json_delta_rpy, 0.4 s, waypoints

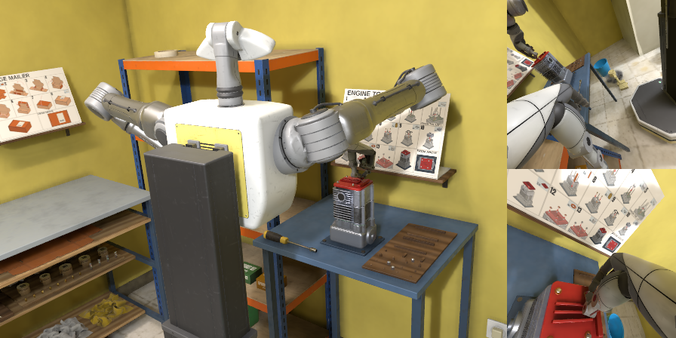R 613 -69 243, -5 -9 -99, 88 -48 0, 0, tips 18 42 122, 19 61 124, 7 49 68, -11 46 62. L 311 360 117, 0 0 -100, -30 95 0, 74, tips 9 10 133, 16 -112 134, 6 -47 81, -11 -43 72. Base. Camera -827 -789 817, 73 61 -31, 62 -78 -8

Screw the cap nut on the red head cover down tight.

{"right": {"position": {"x": 2.0, "y": 0.2, "z": -1.7}, "rotation": {"roll": -1.2, "pitch": -4.3, "yaw": -35.4}, "thumb": {"thumb_x": 0.5, "thumb_y": 6.6, "thumb_z": -2.6}, "index": {"index_x": 0.5, "index_y": -5.9, "index_z": -2.4}, "middle": {"middle_x": 0.0, "middle_y": 0.0, "middle_z": -0.5}, "ring": {"ring_x": 0.0, "ring_y": -0.4, "ring_z": 0.4}}, "left": {"position": {"x": 0.7, "y": -0.2, "z": -0.4}, "rotation": {"roll": -0.1, "pitch": 0.0, "yaw": 0.0}, "thumb": {"thumb_x": 0.0, "thumb_y": 0.2, "thumb_z": 0.3}, "index": {"index_x": 0.2, "index_y": -0.1, "index_z": 0.0}, "middle": {"middle_x": 0.0, "middle_y": 0.0, "middle_z": -0.1}, "ring": {"ring_x": 0.0, "ring_y": 0.0, "ring_z": -0.1}}, "base": {"forward": 0.3, "left": -0.1, "turn_left": 0.0}}
